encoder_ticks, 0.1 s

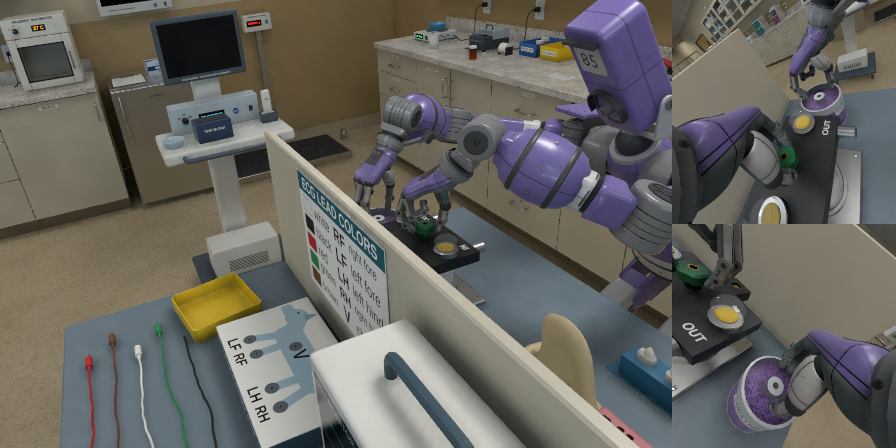R joints 131 45 -73 84 -101 78 -158, 642 -200 122, 0 0 -100, 96 29 0, 50, tips 15 14 125, 24 79 125, 6 79 125, -10 40 66. L joints 137 20 -73 70 90 -76 7, 627 -7 165, 0 -2 -100, -71 71 -1, 31, tips 16 -23 124, 25 -69 126, 6 -69 126, -11 -43 55. Torso joints 302. Base. Camera 1083 816 679, -28 -84 -47, -93 36 -10
3544,2559,1219,3002,894,2938,252,50,15,14,125,24,79,125,6,79,125,-10,40,66,3606,2276,1213,2844,3075,1184,2132,31,16,-23,124,25,-69,126,6,-69,126,-11,-43,55,302,0,0,2048

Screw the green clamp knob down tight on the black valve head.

3544,2560,1219,3004,894,2938,252,50,15,14,125,24,79,125,6,79,125,-10,40,66,3626,2280,1185,2889,3015,1180,2290,35,16,-21,124,25,-71,126,6,-71,126,-11,-43,55,302,0,0,2048
